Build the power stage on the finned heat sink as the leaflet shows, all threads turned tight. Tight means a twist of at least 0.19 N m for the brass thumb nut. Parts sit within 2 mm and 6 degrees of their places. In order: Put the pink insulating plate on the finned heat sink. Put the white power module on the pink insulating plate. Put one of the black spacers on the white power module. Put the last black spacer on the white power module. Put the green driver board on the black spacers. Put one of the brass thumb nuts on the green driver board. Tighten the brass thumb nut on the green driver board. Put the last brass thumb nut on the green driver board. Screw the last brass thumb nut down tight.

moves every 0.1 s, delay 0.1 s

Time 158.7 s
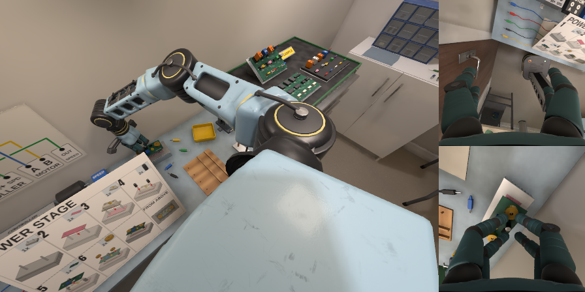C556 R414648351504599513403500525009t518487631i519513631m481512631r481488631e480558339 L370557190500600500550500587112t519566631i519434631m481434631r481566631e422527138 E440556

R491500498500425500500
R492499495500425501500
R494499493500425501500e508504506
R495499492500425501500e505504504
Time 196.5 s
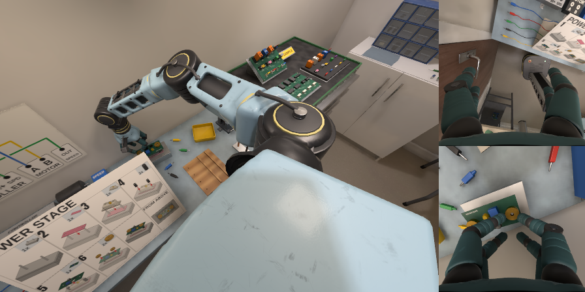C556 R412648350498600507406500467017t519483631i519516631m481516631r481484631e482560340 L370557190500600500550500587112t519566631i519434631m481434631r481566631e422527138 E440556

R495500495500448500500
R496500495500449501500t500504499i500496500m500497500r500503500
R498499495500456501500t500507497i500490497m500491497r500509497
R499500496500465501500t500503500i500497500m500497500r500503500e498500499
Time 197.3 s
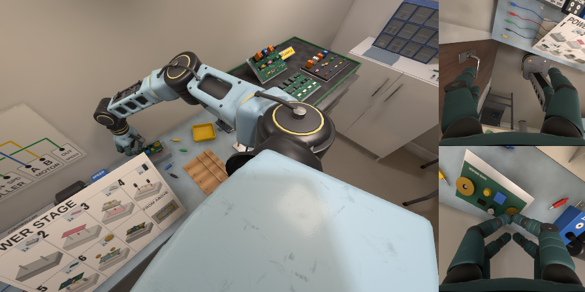C556 R409649348493600503464500407000t518491630i519508629m481508629r481492629e482561340 L370557190500600500550500587112t519566631i519434631m481434631r481566631e422527138 E440556

Rm500504502r500496502
Rt500496502
hold
hold
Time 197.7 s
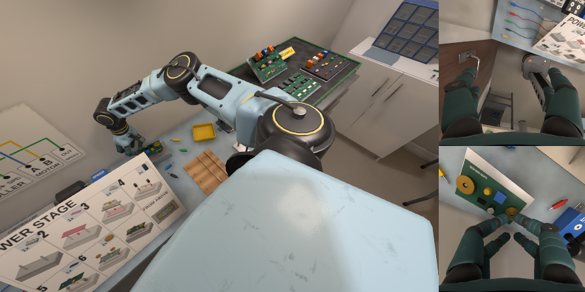C556 R409649348493600503466500406007t518488630i519511630m481511630r481489630e482561340 L370557190500600500550500587112t519566631i519434631m481434631r481566631e422527138 E440556

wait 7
R502501500
R502503500
R502505500
R502506500t500505500i500496500m500496500r500505500
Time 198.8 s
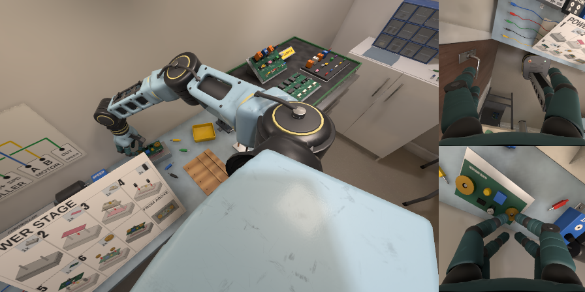C556 R409649348493600503466500406009t518487631i519512631m481512631r481488631e482561340 L370557190500600500550500587112t519566631i519434631m481434631r481566631e422527138 E440556

R502507500
R502507500m500496500
R502508499t500506500i500501500m500495500r500505500
R502509499
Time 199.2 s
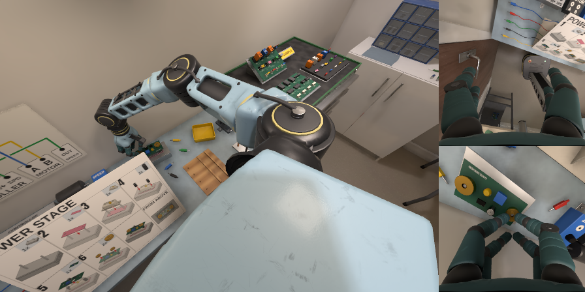C556 R408650348493600503466500406007t518489632i519512631m481508631r481492631e481562340 L370557190500600500550500587112t519566631i519434631m481434631r481566631e421527139 E440556

Rt500506499m500496500
Rt500511494i500483493m500485492r500515492
R501509498t500521487i500467481m500471480r500529479
Rt500528481i500458469m500462467r500539467
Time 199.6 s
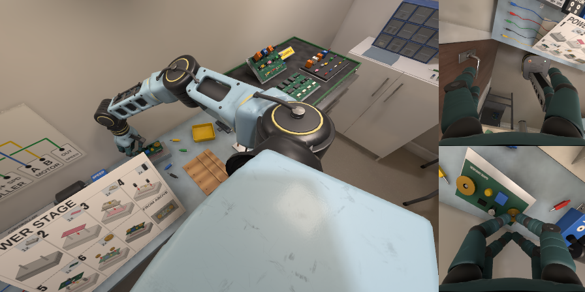C556 R408650348493600503466500406006t518491631i519513631m481506631r481494631e481562339 L370557190500600500550500587112t519566631i519434631m481434631r481566631e421527139 E440556

Rm500463468r500537468
Rm500464469
R502509499500501501500
R502509500500505501500
R502509500500511501500
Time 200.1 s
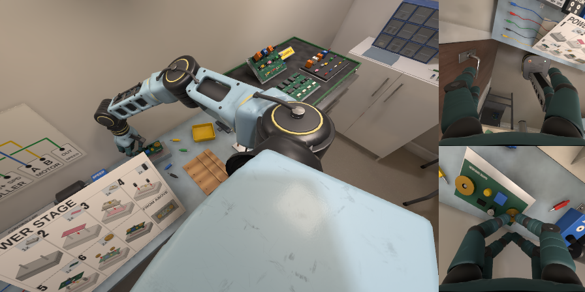C556 R408650348493600503466500406006t518491631i519512631m481505630r481495630e480562339 L370557190500600500550500587112t519566631i519434631m481434631r481566631e421527139 E440556

R503509501500519501500
R503509502500525501500
R504509503500529501500
R504509503500531501500
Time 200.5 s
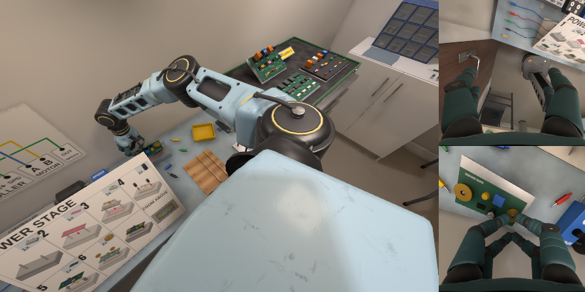C556 R409650349494600504451500413006t518490631i519512631m481505630r481495630e481562340 L370557190500600500550500587112t519566631i519434631m481434631r481566631e421526139 E440556

R504509503500532500500e498502497
R504509503500532500500e496500496
R504509502500528500500
R504509502501523501500
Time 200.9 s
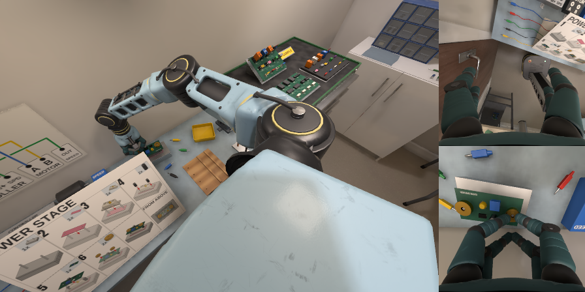C556 R409650350495600505425500433006t517490631i519512631m481505630r481495630e480562339 L370557190500600500550500587112t519566631i519434631m481434631r481566631e421526139 E440556

R503509501501515501500
R502509501501509501500
hold
hold
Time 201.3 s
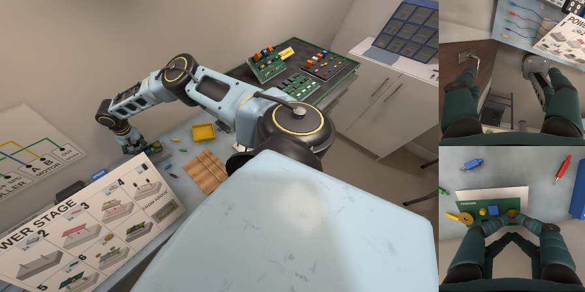C556 R410650351496600506414500448006t516490631i519512631m481505630r481495630e480561340 L370557190500600500550500587112t519566631i519434631m481434631r481566631e421526139 E440556

hold
hold
R501505501501499500500t502526484i500461474m500467474r500534473
R501502500501497500500t502515492i500476487m500482488r500518488
R501498500t501500499i500496498m500503499r500497499
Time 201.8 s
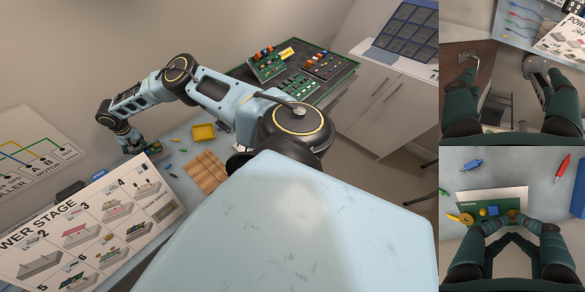C556 R410650351496600506414500449006t516490631i519512631m481505630r481495630e480561340 L370557190500600500550500587112t519566631i519434631m481434631r481566631e421526139 E440556

R502494500500498501500t501494500i500503500m500511501r500489501
R502488500t501481500i500517500m500522501r500478501
R503479500t502474500i500527500m500525501r500475501
R505467501t501482500i500520500
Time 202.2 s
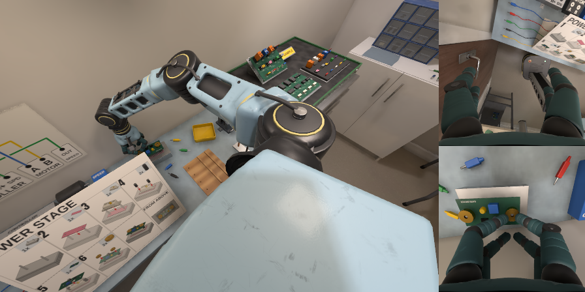C556 R411649350496600506416500446015t517484631i519515631m481514631r481487631e483559340 L370557190500600500550500587112t519566631i519434631m481434631r481566631e422527138 E440556

R507455501t501492500i500510500m500511500
R517447504i500501500r500495500e522468516 Le499498502
R528444507e531465520
R538445509
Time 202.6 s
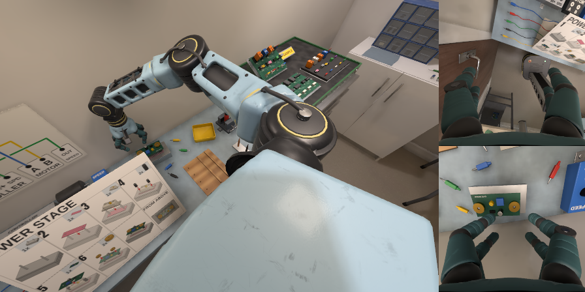C556 R413636350495600507416500446051t519466631i519534631m481532631r481468631e487552344 L370557190500600500550500587112t519566631i519434631m481434631r481566631e422527138 E440556

R542449510
R537462508
R528477506
R517489504
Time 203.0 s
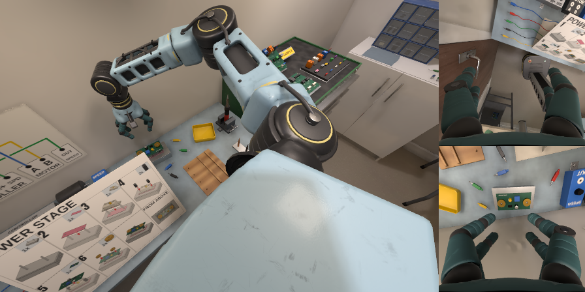C556 R424620353495600507416499446051t519466631i519533631m481533631r481467631e500543351 L370557190500600500550500587112t519566631i519434631m481434631r481566631e422527138 E440556

hold
hold
hold
hold
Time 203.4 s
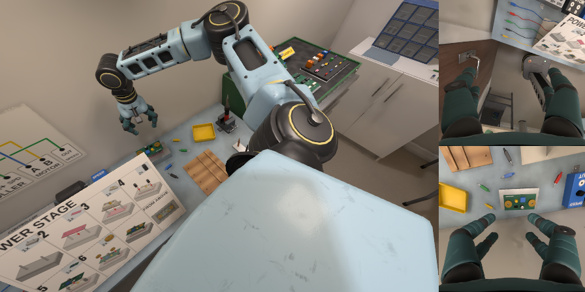C556 R428618354495600506416500446051t519466631i519533631m481533631r481467631e505542352 L370557190500600500550500587112t519566631i519434631m481434631r481566631e422526138 E440556

hold
hold
hold
hold
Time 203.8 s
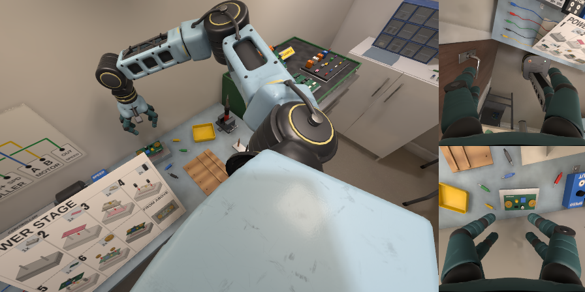C556 R428618354496600506416500446051t519466631i519533631m481533631r481467631e505542352 L370557190500600500550500587112t519566631i519434631m481434631r481566631e422527138 E440556

hold
hold
hold
hold
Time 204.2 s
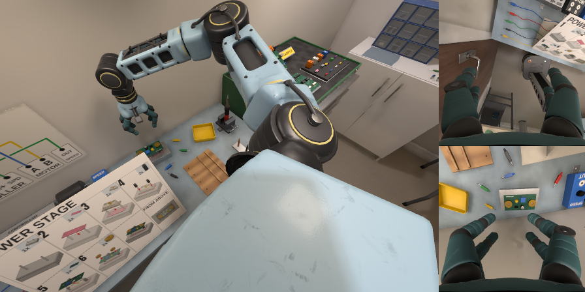C556 R428618354496600506416500446051t519466631i519533631m481533631r481467631e505542352 L370557190500600500550500587112t519566631i519434631m481434631r481566631e422527138 E440556

hold
hold
hold
hold
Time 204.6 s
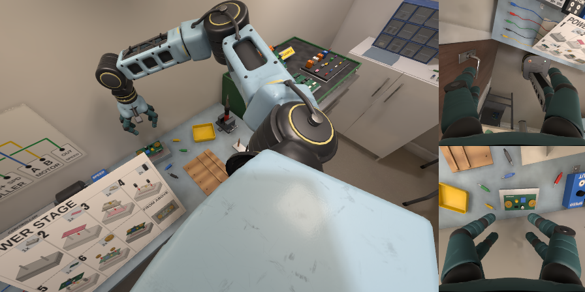C556 R428618354496600506416500446051t519466631i519533631m481533631r481467631e505542352 L370557190500600500550500587112t519566631i519434631m481434631r481566631e422527138 E440556

done
